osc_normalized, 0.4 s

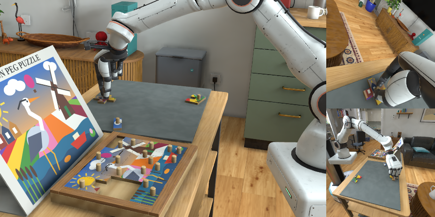R 694 -439 799, 0 0 -100, 38 -92 0, 0, tips 22 53 177, 23 82 178, 9 61 101, -14 57 90, -30 56 81. Base. Camera 555 983 1301, -5 -93 -37, -100 4 3

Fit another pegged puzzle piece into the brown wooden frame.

[0.002, 0.003, 0.072, 0.000, 0.000, 0.000, 1.00, 0.000, 0.000, 0.000, 0.000, 0.000, 0.000, 0.000, 0.006, -0.016, 0.000, 0.006, -0.023, -0.004, 0.005, -0.019, 0.000, 0.000, 0.000]
